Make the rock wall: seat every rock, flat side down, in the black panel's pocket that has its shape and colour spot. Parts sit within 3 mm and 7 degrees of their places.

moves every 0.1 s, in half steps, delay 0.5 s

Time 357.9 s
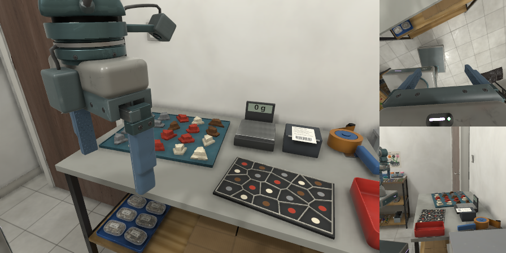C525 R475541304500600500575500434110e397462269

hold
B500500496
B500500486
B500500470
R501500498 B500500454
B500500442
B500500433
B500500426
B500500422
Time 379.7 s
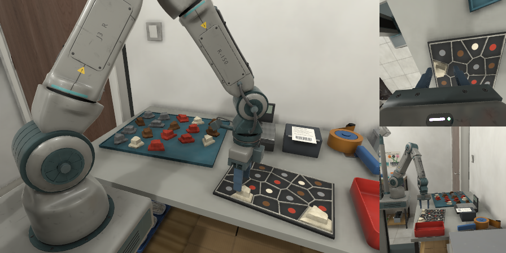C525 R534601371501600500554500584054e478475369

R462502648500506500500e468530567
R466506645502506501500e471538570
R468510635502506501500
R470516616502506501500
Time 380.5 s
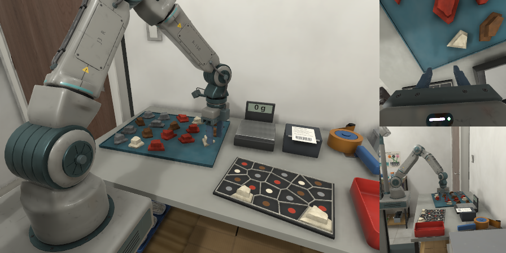C525 R520598430500600499562501579054e461483396

hold
R501500498
R501502498
R501508498500502500500
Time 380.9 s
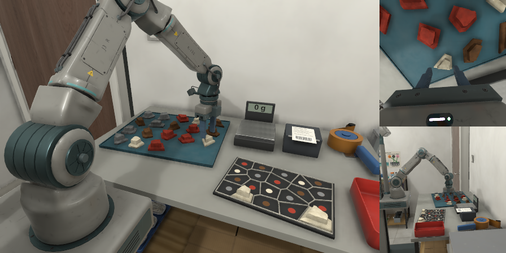C525 R517601442500600499563501578054e460488401

R501518498
R500526500
R500530500
R501524498
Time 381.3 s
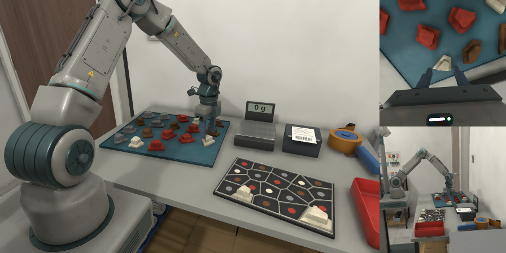C525 R517602442500600499563500578054e461488402

R499516497
R500508500
hold
hold
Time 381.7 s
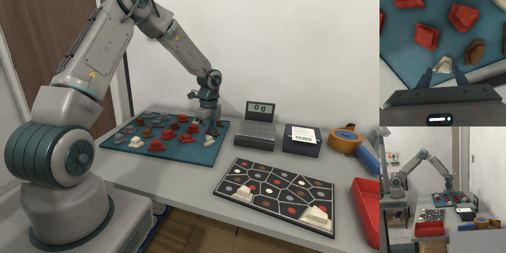C525 R517605442500600499564501577054e462490403

hold
R500500500500500500460
R500500500500500500460
R500500500500500500460
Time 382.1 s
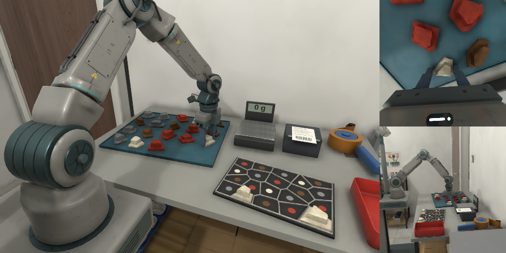C525 R517608442500600499564500577054e463492404

R500502500500500500490
R500502500500500500490
R500502500500500500490
hold
hold
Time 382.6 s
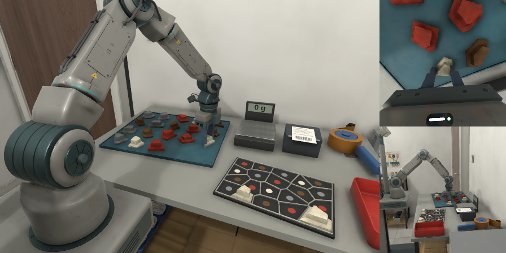C525 R517608442500600500564500577036e463492404

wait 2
R500490500
R501476498498502499500
R511464490500516500500
R522460479500534500500
R543462462500556500500e497492492
R554466452500572500500
R564472445500584500500
R569476439500592500500
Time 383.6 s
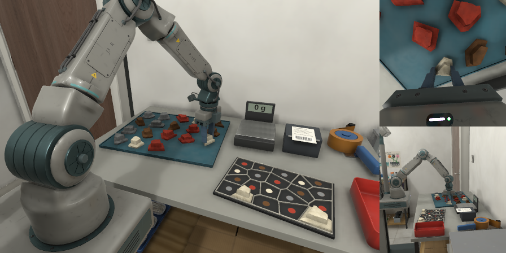C525 R517606442500600499564501577036e462491403

R570482437500594500500e520512505
R569484439498594499500e522518510
R569486439498592499500e528522510
R570488437500592500500e534524507
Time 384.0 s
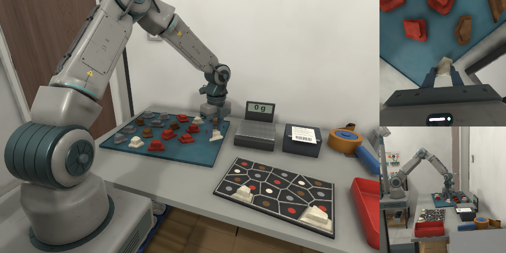C525 R524599435500600500587500549036e462488401

R570492437500594500500e537528506
R570494437500594500500e541532505
R570496437500594500500e544534504
R568496436501592498500e548536502
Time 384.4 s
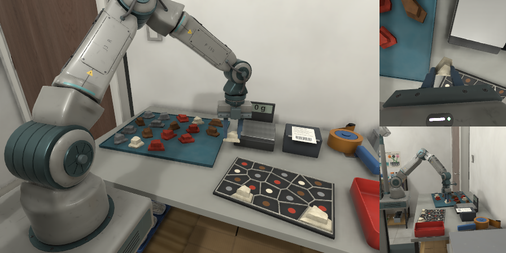C525 R539594422500600499599500485036e466490401

R568500436498592499500
R568502436498594499500
R568506436500594500500
R568508436501592498500
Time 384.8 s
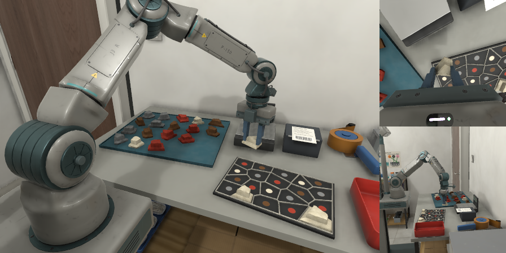C525 R555592408500600499562500421036e476498403

R561516442501586498500e556550488
R553522449500574500500
R535526465500550500500
R521522479500530500500
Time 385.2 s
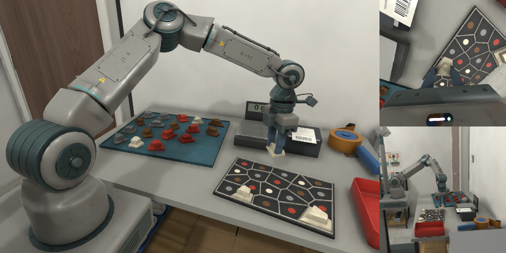C525 R567592396499600499508499400036e484504403

R508514493
hold
R500500500499500497500
hold
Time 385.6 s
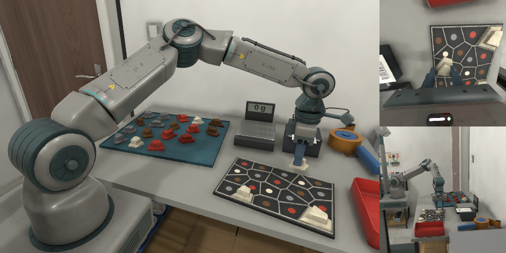C525 R580595384499600499449499414036e496514400

R499500502500500500500
R500500500
hold
hold
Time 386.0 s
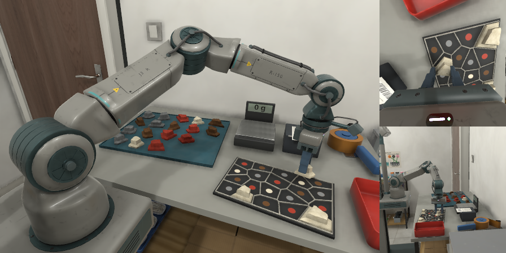C525 R583599382499600499438499421036e499517398

hold
R500510500
R498522499
R498532499
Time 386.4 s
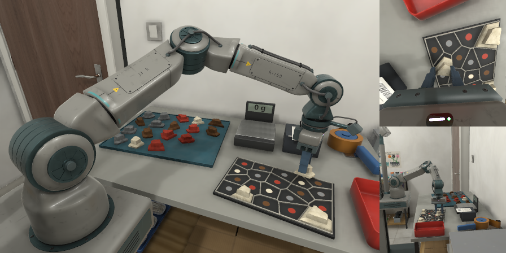C525 R583599382500600499438499421036e499517399

R500534500
R500530500
R500524500
R500514500
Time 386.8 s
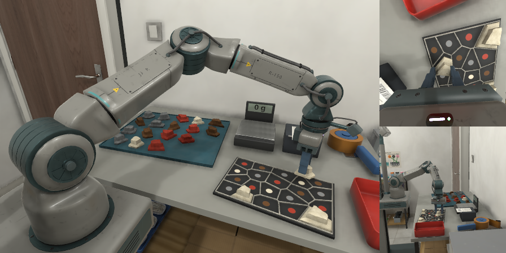C525 R582600382500600499438499421036e499517399

R500508500
hold
hold
R500502500500502500515
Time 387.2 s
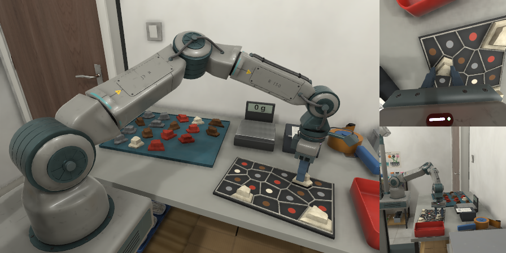C525 R582606382500600499438499421036e500520399

hold
R500500500500500500500
hold
R498498499
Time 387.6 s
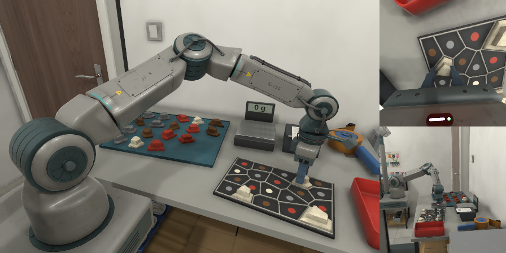C525 R582608382500600499438499421036e500521399

R498486499e497498503
R497472501e492492503
R490458508500496500500
R475450522500492500500
R447452544500484500500
R420462567500476500500
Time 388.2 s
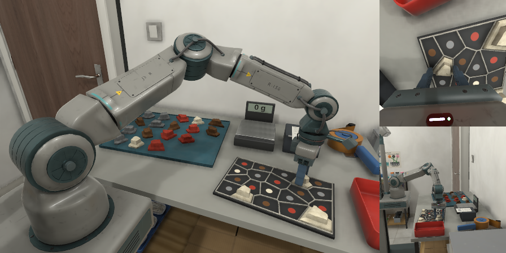C525 R582608381500600499438499422051e500521399

R396472585499470502500e401450545
R387480592499466502500e393456544
R383486594499464502500e390460536
R384490593500464500500e393462524
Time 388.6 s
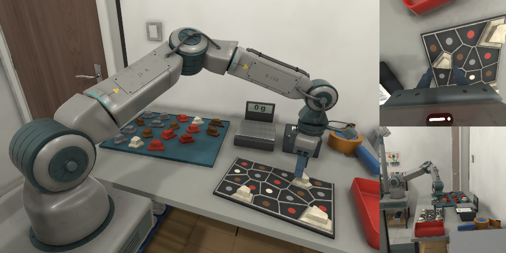C525 R580600383500600499440499420051e497517400

R384494593500464500500e395466519
R383498594499466502500e400472512
R383502594499466502500e406480508
R381504594501466503500e410486506
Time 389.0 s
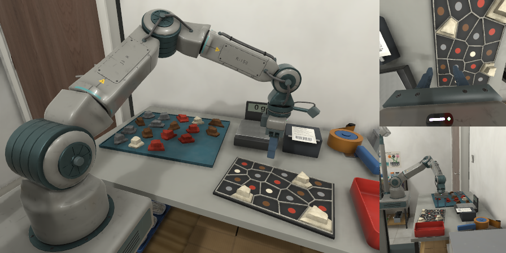C525 R558594402500600499460499408051e472504410

R382508592501464503500e414492505
R385514591499464502500
R394524584500468500500
R408528573500474500500
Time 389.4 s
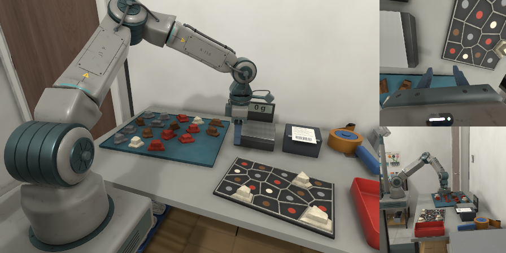C525 R537593419500600499481499402051e456499412

R436530550502482501500
R465528528502490501500
R489518510
R497508503499498502500
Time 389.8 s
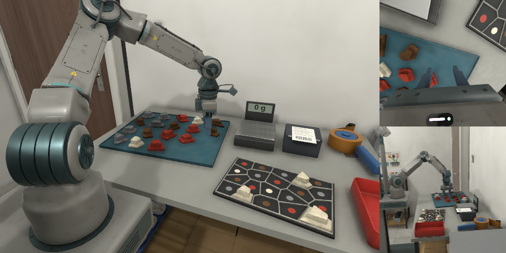C525 R513595438499600499507499400051e438497414

hold
hold
hold
hold
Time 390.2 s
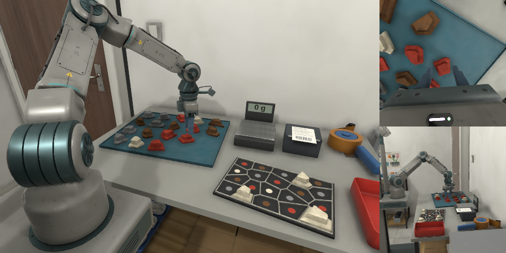C525 R498601449500600499521499402051e430499415

R501508498
R503518499e499512508
R503526499e500518511
R500528500
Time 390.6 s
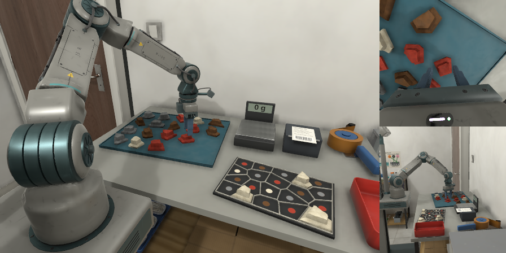C525 R498601450499600499521499402051e430500415

R500524500
R500516500
R499508502
hold
R500500500
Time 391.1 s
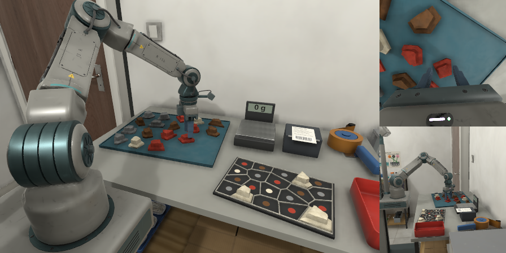C525 R499605449499600499521499402051e431502417

hold
R500500500500500500460
R500500500500500500460
R500500500500500500460
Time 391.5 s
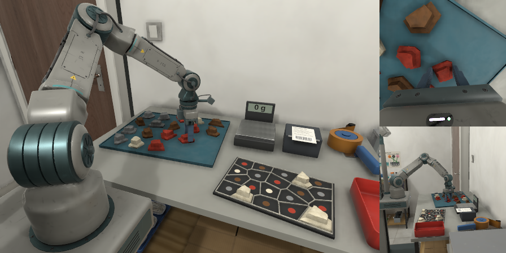C525 R499608449499600499521499402051e431503417

R500502500500500500490
R500502500500500500490
R500502500500500500490
hold
hold
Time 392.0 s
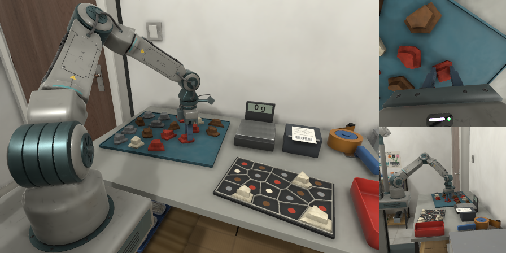C525 R499608450499600499521499402033e431503417

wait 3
R501488498
R503476497500502500500
R519464482500512500500
R540462465500524500500
R569464439500540500500e529488493
R589468419500552500500e545494498
R603474406498560499500e560500498
R610478402500564500500e571504499
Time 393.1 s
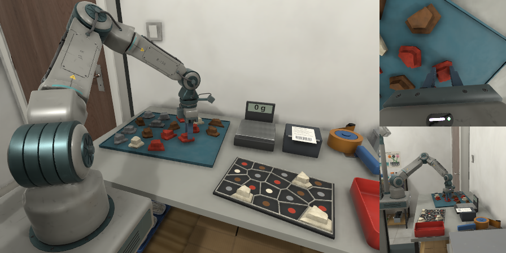C525 R499606449499600499521499402033e431502417

R610484400500566500500e579512500
R608490401498566499500e584518498
R601500407498560499500e584526498
R591506418501554498500e579528496
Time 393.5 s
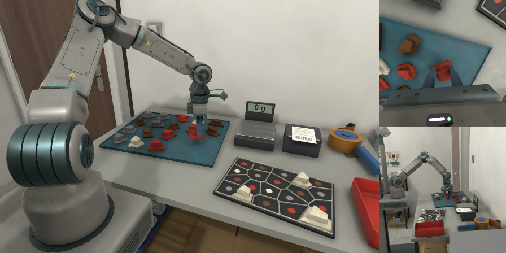C525 R511599438499600500495500400033e437499415

R564512441501538498500
R537516466501522498500
R515512487498508499500
hold
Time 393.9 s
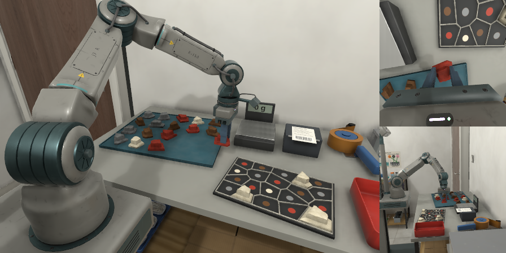C525 R533595418499600500451499413033e453501415

R500500500500500500500
hold
R500502500
R498512499
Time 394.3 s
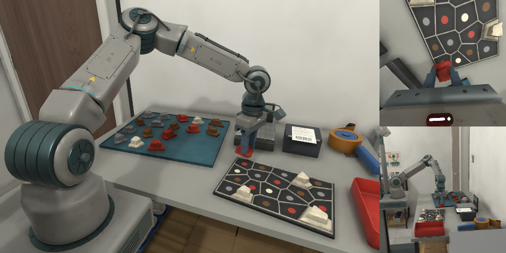C525 R547598405499600500428500431033e466506414

R498522499
R498532499
R498534499
R498530499
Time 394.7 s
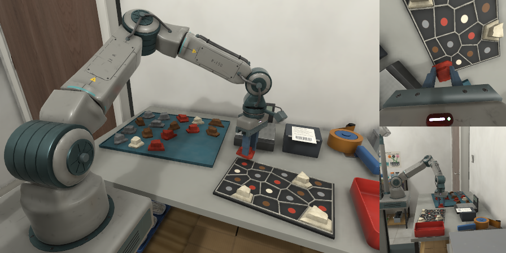C525 R548598404500600500427499432033e466507414

R500522500
R500516500
R501510498
hold
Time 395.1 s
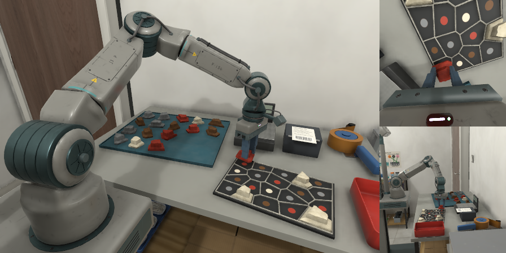C525 R547602404499600500427499431033e467509415

hold
R500500500
hold
R500500500500502500512
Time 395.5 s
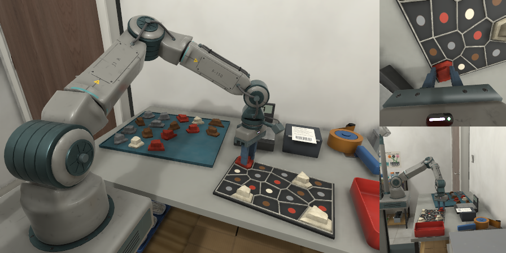C525 R547608404499600500427499431033e469511416

hold
R500500500500500500500
hold
R500498500
R500486500e493498501
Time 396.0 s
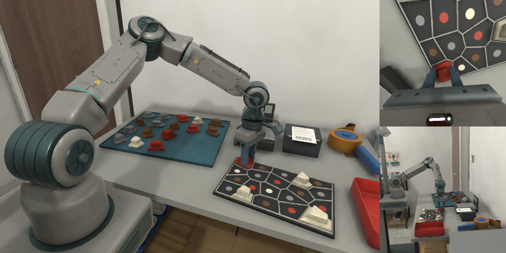C525 R547608404499600500427500432033e469511415

R499472502
R494454513
R485446533500502500500
R472450568500506500500
R459464602500508500500e443504520
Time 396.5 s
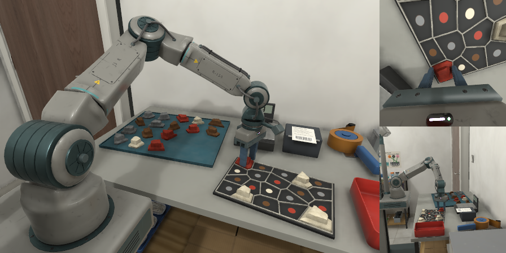C525 R547607404499600500427500432045e468511416

R448480626500508500500e439518528
R444492635500510500500e443526529
R442504639500510500500
R444512635500510500500
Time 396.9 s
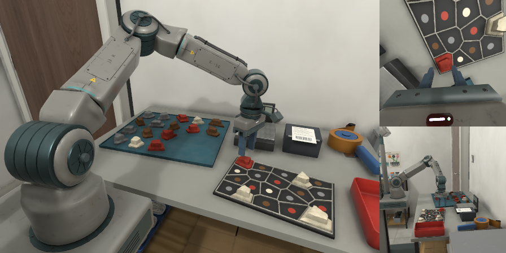C525 R546598408500600500426500433045e465507415

R446520625500508500500
R454526607502508501500
R469528574502506501500
R483526543e497530512
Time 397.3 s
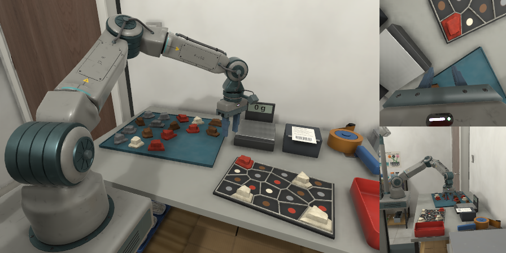C525 R535594434500600500422500438045e453510420

R493516516
hold
hold
hold
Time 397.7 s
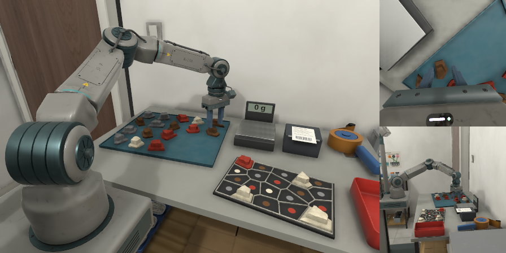C525 R525599459500600500418500443045e447517424

hold
hold
R503508499
R503518499
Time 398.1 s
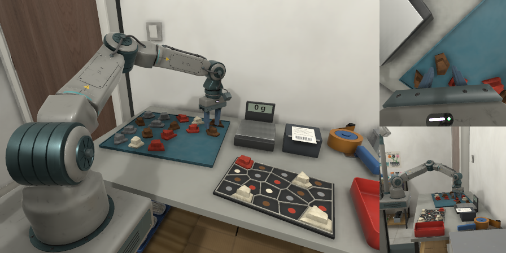C525 R523602462500600500418500443045e446521426

R503526499
R500526500
R500522500
R500516500
R500508500
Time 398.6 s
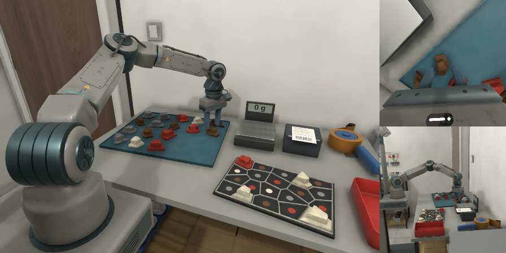C525 R524603462500600500418500443045e447522426

hold
hold
R500500500
R500500500500500500460
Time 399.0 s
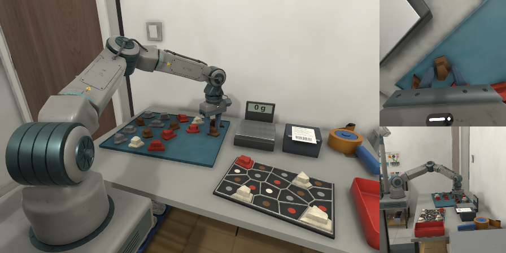C525 R524608462500600500418500443045e447524427

R500500500500500500460
R500500500500500500460
R500504500498500499490
R500504500498500499490
R500504500500500500490
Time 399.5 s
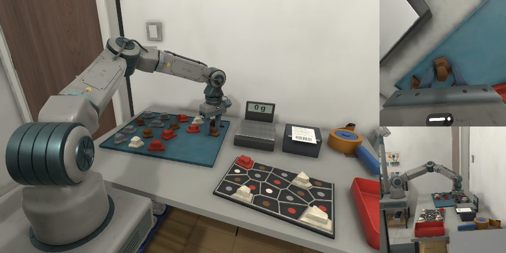C525 R524608462500600500418500443045e447524427

hold
hold
hold
hold
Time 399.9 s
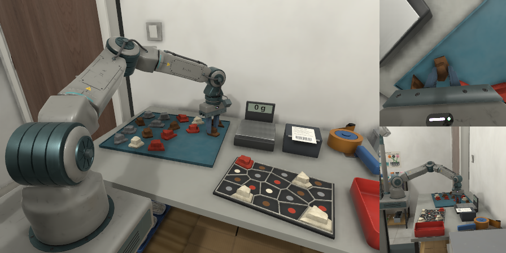C525 R524608462500600500418500443026e447524427

R500490500
R502474496500498500500
R511452481500484500500
R522438461500464500500e507458484
R539438438500442500500e519450478
R549448421500424500500e531444470
R556458409500414500500e541442463
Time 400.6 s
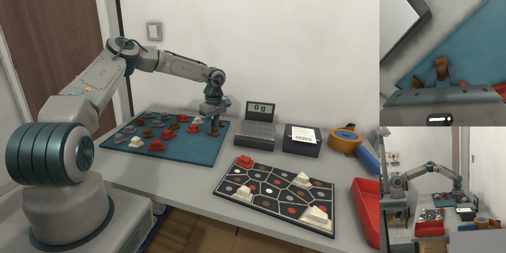C525 R524607462500600500418500443026e447523426

R556466405500410500500e546446461
R556474405500408500500e549450459
R556478405500408500500e553454456
R557482403498408499500e554460454
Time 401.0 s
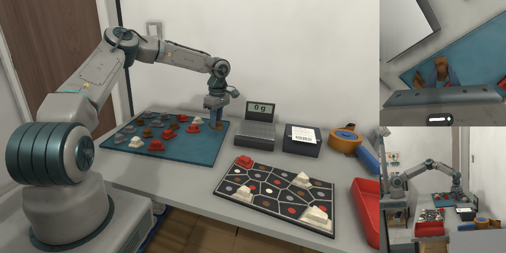C525 R528597455500600500434500425026e448516423

R556486405498406499500e555462450
R556490405500406500500e558466449
R557492403500408500500e559470447
R555494402500408500500e558474443
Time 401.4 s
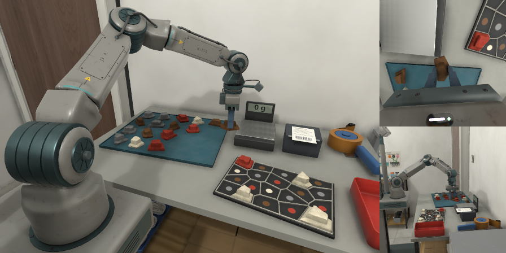C525 R539590436500600500490500400026e457504415

R554498404500408500500e559480441
R557502403500408500500e559486441
R557506403500408500500e560492439
R557514403500406500500e560496439
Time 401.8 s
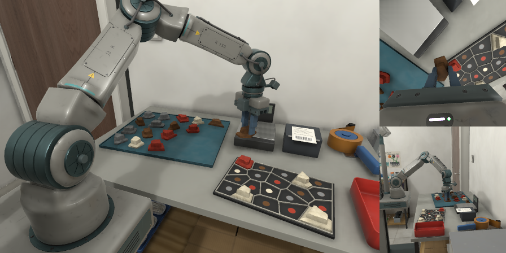C525 R552587414500600500560500420026e472495403

R553520406501408498500e560502439
R550530413501416498500
R543538423500428500500
R529540450500452500500
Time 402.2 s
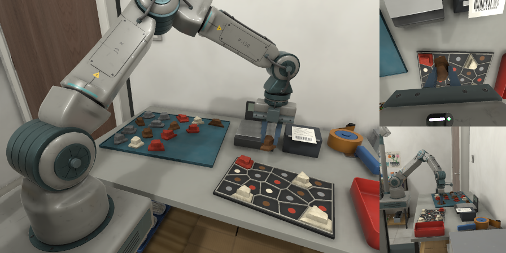C525 R562586396499600500594501466026e482492393

R513536475500476500500
R503522493
R501508498499498497500
hold
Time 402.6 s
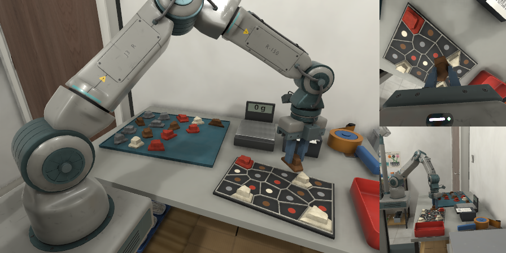C525 R573591376499600500596501529026e494493381

R497498501500500500500
R498500499
R500512500
R500526500
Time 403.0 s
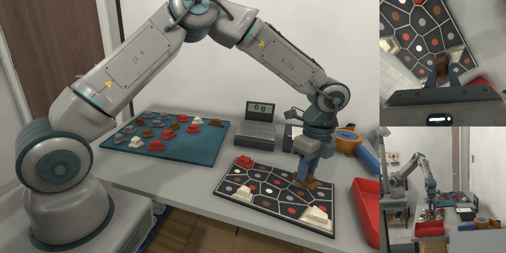C525 R577598369499600499587501550026e501496376

R499534502
R499534502
R498530499
R498524499
